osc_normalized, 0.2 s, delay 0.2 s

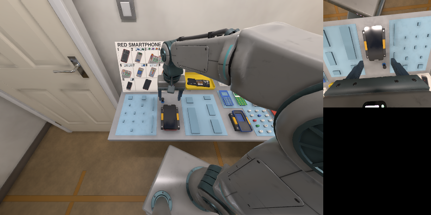R 313 295 149, 0 0 -100, -43 90 0, 80. Base. Head 26 55. Camera -12 182 553, 52 25 -82, 44 -90 0

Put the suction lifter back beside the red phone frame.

[-0.063, -0.069, 0.000, 0.000, 0.000, 0.000, -0.46, 0.000, 0.000, 0.000, 0.000, 0.000]
